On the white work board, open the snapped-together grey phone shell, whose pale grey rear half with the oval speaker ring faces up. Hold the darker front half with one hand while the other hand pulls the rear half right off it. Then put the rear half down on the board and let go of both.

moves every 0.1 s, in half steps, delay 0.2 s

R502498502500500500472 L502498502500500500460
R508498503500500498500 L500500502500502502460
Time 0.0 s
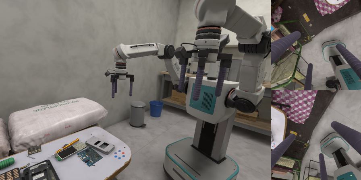C513 R479556442500600500449500586116e557482502 L551525350500600500449500586116e634471403

R516500503499500494500 L493502503498506502460
R530502505500498486500 L487504504495512503460
R543502509502496478500 L479510505493520505480
R559502512501496472500 L471514505493526507500
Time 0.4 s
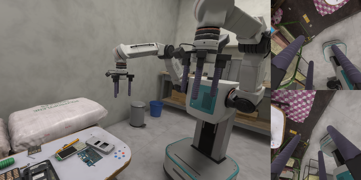C513 R482556442504600500448502586088e557482503 L550526350499600499452500588078e634471403

R569500509499496467500 L465516506490530509500
R574494508498498463500 L465516506488532510500
R574490508498498463500 L462516508490532511500
R570484505496498463500 L462518508490534509500
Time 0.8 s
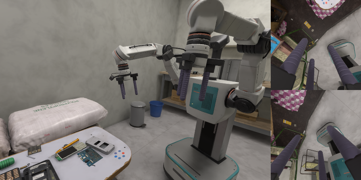C513 R495556444525597501448513584088e555482506 L543529351493600494470504595069e633472404

R569480501494498463500 L463518506489534508500
R565476498494498463500 L462518508490532511500
R563472498492500462500 L462518508490532511500
R562468494492500462500 L462516508490532511500
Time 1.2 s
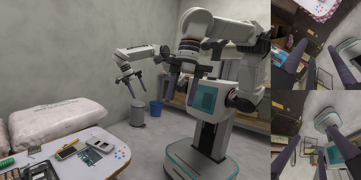C513 R510553445550587498452530583088e551484511 L534534353485598489495511599069e633472403

R558466493490502462500 L462516508490532511500
R552462490490504464500 L462516508488534510500
R549458488487504466500 L462518508489534508500
R545454487487504466500 L462516510490532509500
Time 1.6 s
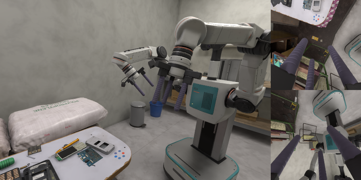C513 R522546443572569492463547580088e546486516 L525538354474596487519518597069e633473401

R541454486487506466500 L462516508490532511500
R535452481485508465500 L462518508490532511500
R532450481485508467500 L462516510490534511500
R524448480485510467500 L462516508490534511500
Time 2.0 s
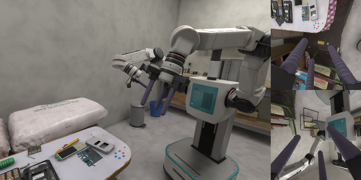C513 R531537440586548483480562576088e542489522 L517542356465593487541528587069e632475398

R520448479485512467500e483516516 L464516510490532511500
R514448478485514469500 L464516510490532511500
R510446475484516471500 L464518510490532509500
R504448474484516471500 L462516510490532509500
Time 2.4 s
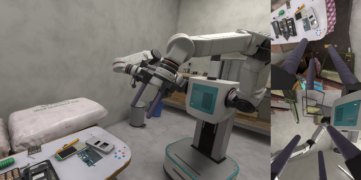C513 R536526435593524472502572569088e538492527 L508546358456589490559537572069e631478393

R498448475482518471500 L462516510490534511500
R492450476484520471500 L464516508490534511500
R490450476484520473500e494506509 L464518510490532511500
R484452475486520473500 L464516510490532511500
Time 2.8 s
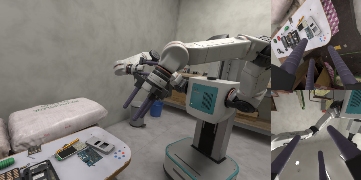C513 R536514429591499459527577558088e536494532 L499550360448585496572546552069e628483387

R480454474486522475500 L464516510490532511500
R474458475486524475500 L464516510490532511500
R469458479488526476500 L464518512490534509500
R465462480490526476500 L464518512490534509500
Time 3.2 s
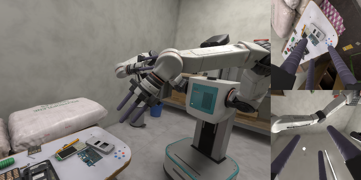C513 R531504423581477446550575544088e536494535 L491554362442582503579555529069e625490381

R463464480489526478500e501500506 L466516513490532511500
R459468481489528478500e501498504 L466516511490532511500
R456472483489528478500e501500506 L466516511490534511500
R452476486491528478500 L466518513490532511500
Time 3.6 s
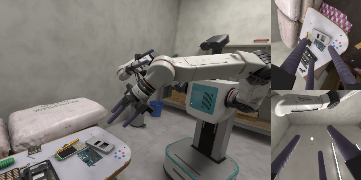C513 R523496419564459435569567526088e536494538 L482559365439578512579561504069e619500376

R449480488493530479500 L466518513490532509500
R449484492493530479500 L466524513490528509500
R446488493495530481500 L464534510493522507500
R444494495497532481500e503496505 L466542509495516505500
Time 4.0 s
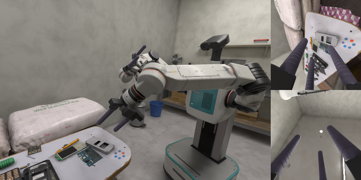C513 R512492415541446426583556505088e536494541 L474563367438576522573565480069e611512374

R443498499497532481500e505494505 L468544509497508504500
R449502502499528482500e501498504 L476536508
R455502503499526484500 L487524506500500502500
R465502502500520490500 L496510501
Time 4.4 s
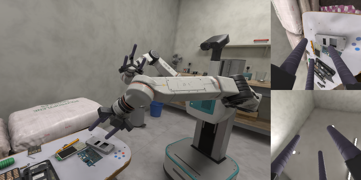C513 R499491414515440421589543484088e537493543 L466573369439575526569567471069e602524378

R479502503501514494500 L500504500
R489500502501508496500 L500500500500500500500
hold
R502500498
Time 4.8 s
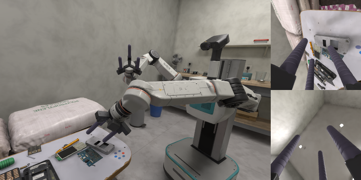C513 R492492415501440420589537473088e538492545 L465575369438574526568567471069e599527380

hold
hold
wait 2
R506494501 L508496503
hold
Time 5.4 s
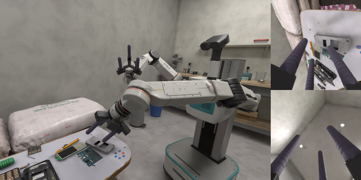C513 R491492415499440420589536471088e538492545 L465576369439574526568567471069e599528380

L506496501
hold
hold
L504512501
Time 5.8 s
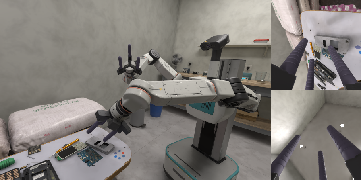C513 R492492415499440420589536472088e538492545 L465575369438574526568567471069e600527380

L504526499
L504538499
L502538500
L502528500
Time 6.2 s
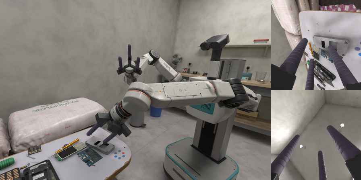C513 R492492415499440420589536472088e538492545 L465577369439574526569567471069e600528379

L504518501
L504508501
hold
hold
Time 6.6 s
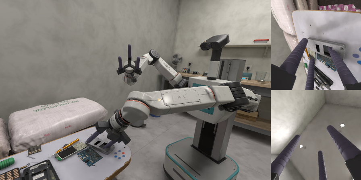C513 R492492415499440420589536472088e538492545 L465585369439574526569567471069e600530378

L504498503500500500477
hold
hold
hold
hold
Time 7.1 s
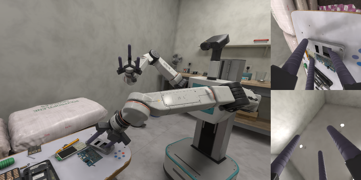C513 R492492415499440420589536472088e538492545 L465586369439574526569567471065e600530378

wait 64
L502494500
L502484500
L504472501
L504464501
L504466501
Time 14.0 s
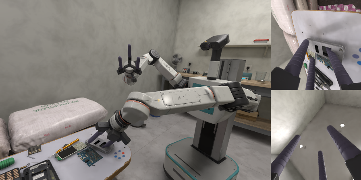C513 R492492415499440420589536472088e538492545 L465585369439575526569567471059e599530378

L504480503
hold
hold
hold
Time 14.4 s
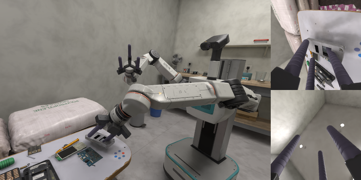C513 R492492415499440420589536472088e538492545 L465579369439574526569567471059e599528379

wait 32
L506486503504498501500
L509472506508496499500
L516450511513494496500
L522432516517490495500
